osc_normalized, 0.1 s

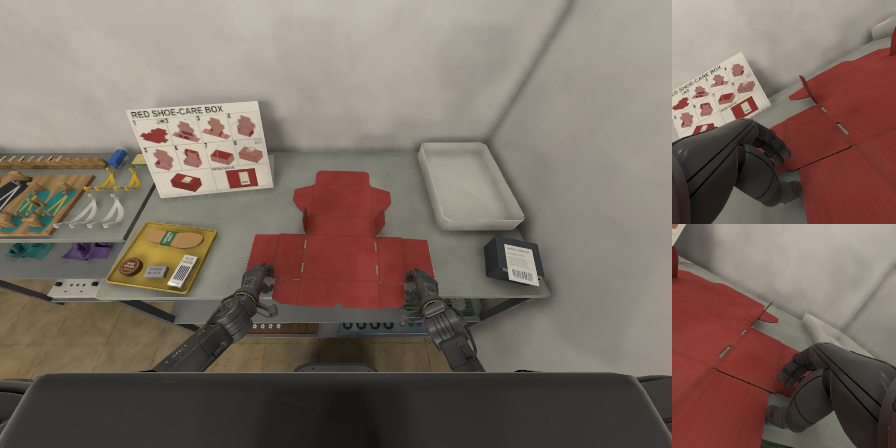R 374 -213 18, 32 18 -93, 93 -24 27, 29, tips 12 19 104, 18 61 105, 4 61 105, -11 61 102, -23 63 92. L 392 194 18, 31 -21 -93, -95 -15 -28, 29, tips 12 -20 104, 18 -61 105, 3 -61 106, -10 -61 102, -23 -63 92. Base. Head 0 56. Camera 122 1 713, 56 0 -83, 0 -100 0

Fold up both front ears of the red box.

[0.004, 0.015, 0.055, 0.000, 0.000, 0.000, 0.23, 0.000, 0.000, 0.000, 0.000, 0.000, 0.000, 0.000, 0.000, 0.000, 0.000, 0.000, 0.000, 0.000, 0.000, 0.000, -0.004, -0.012, 0.055, 0.000, 0.000, 0.000, 0.25, 0.000, 0.000, 0.000, 0.000, 0.000, 0.000, 0.000, 0.000, 0.000, 0.000, 0.000, 0.000, 0.000, 0.000, 0.000, 0.000, 0.000, 0.000, 0.000, 0.000]
